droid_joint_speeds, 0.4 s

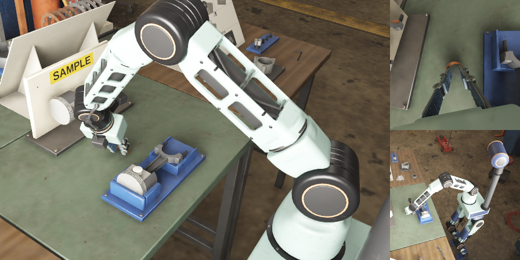R joints -15 49 -17 97 143 -33 107, 593 -124 30, 16 -51 -84, -95 -31 1, 28. Torso joints 401. Base. Camera -18 589 788, 38 -71 -59, -85 -52 9

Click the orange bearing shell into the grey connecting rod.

[-0.04, -0.07, -0.04, 0.10, -0.09, 0.10, -0.02, 0.80, 0.000, 0.000, 0.000, 0.000]
